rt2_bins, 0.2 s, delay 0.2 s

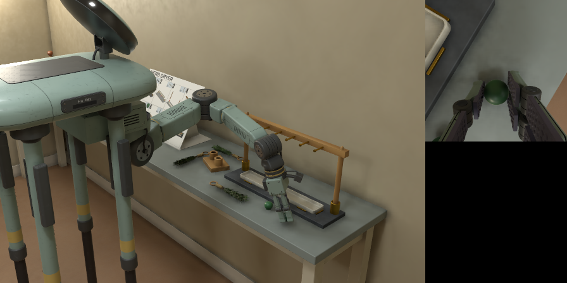R 576 -373 37, 16 -26 -95, -86 -51 0, 28. Base. Camera -527 -1239 892, 61 69 -40, 75 -66 1

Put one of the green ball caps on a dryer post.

0 135 117 162 122 122 130 216 128 128 128
